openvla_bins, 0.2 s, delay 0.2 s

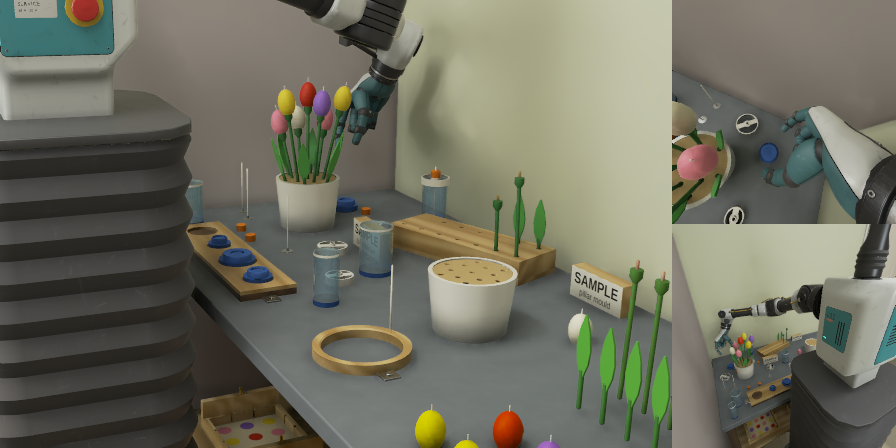R 29 -163 1899, -20 98 -8, -41 -1 91, 41, tips 22 6 124, 21 87 125, 5 37 68, -9 35 64, -20 35 58. Base. Camera 523, 1 -96 -29

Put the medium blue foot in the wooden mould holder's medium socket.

128 128 126 128 128 128 107 128 128 128 128 128 128 128 128 128 128 128 128 128 128 128 128 128 128
